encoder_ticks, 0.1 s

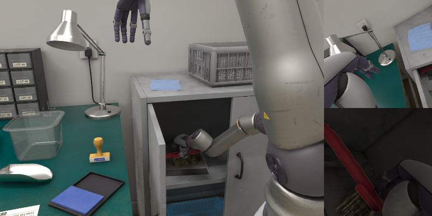R joints 2 107 32 -142 28 115, 792 -102 539, 35 -24 -90, 94 7 35, 29, tips 17 28 136, 25 74 138, 6 72 138, -14 71 133. L joints -19 9 98 -38 48 32, 517 241 1121, 0 0 -100, -100 0 0, 106, tips 17 12 136, 28 -115 137, 5 -116 138, -18 -116 134. Camera -154 553 1157, 82 -48 -31, -51 -86 -1
2066,3270,2416,435,2370,3355,29,17,28,136,25,74,138,6,72,138,-14,71,133,1829,2149,3162,1614,2589,2415,106,17,12,136,28,-115,137,5,-116,138,-18,-116,134

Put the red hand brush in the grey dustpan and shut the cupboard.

2065,3268,2418,435,2371,3355,30,17,28,136,24,75,137,5,73,138,-14,73,133,1829,2149,3162,1614,2589,2415,106,17,12,136,28,-115,137,5,-116,138,-18,-116,134
